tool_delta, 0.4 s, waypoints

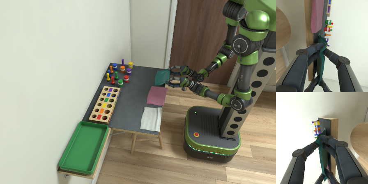R 260 1018 1322, -97 14 19, 14 99 -2, 0, tips 0 -9 146, 12 3 147, -12 2 147. L 235 1018 1181, -97 14 19, -14 -99 2, 0, tips 0 5 145, 12 -4 148, -12 -4 146. Base. Camera 1045, 0 69 72, 100 0 0

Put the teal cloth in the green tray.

R501452507473500500500t500531481i500475486m500475485 L500549509527500501501t500470480i500528483m500524486
